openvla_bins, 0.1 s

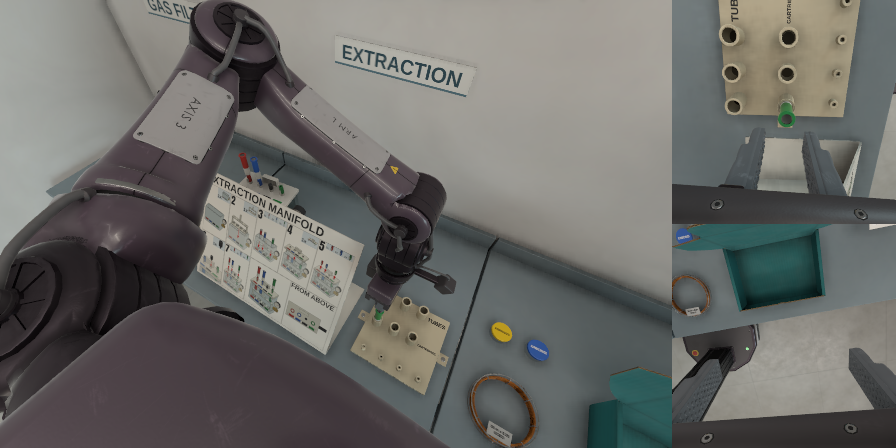R 568 247 122, 0 62 79, 81 46 -36, 110. L 102 154 617, 0 62 79, -56 65 -51, 32. Base. Head 36 52. Camera 727, 0 -61 -79

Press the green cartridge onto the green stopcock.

128 128 128 128 128 128 255 127 136 136 128 128 128 74 128 128 128 128 128
